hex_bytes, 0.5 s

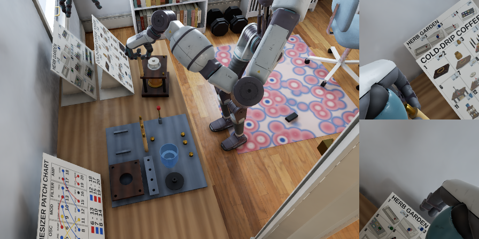R -440 701 1150, 0 100 1, -91 0 -41, 119, tips 21 -14 152, 30 130 154, 6 130 155. L -196 869 1000, -6 100 -1, 99 6 10, 3, tips 24 -41 133, 27 -73 135, 9 -55 79. Base. Camera 1162, 0 80 60, 100 1 0

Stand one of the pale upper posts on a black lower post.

800800800800800800000800800800800800800800800800DC288470981380889EFFF800800800800800800800800800800800800
